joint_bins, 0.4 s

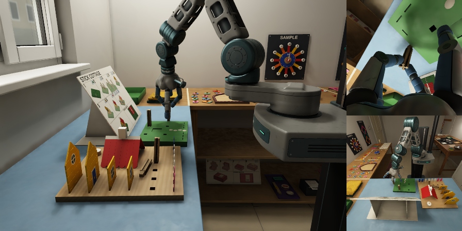R joints 23 9 22 122 15 25 -40, 484 -332 104, 2 -29 -96, 100 0 2, 10, tips 0 -15 157, 97 0 156, 0 15 157, -97 0 156. Torso joints 580. Base. Camera 376 774 382, 8 -95 -29, -100 -8 -1

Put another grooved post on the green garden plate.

121 127 111 136 131 138 132 0 128 128 128 128 128 128 128 128 128 128 128 128 128 128 128 128
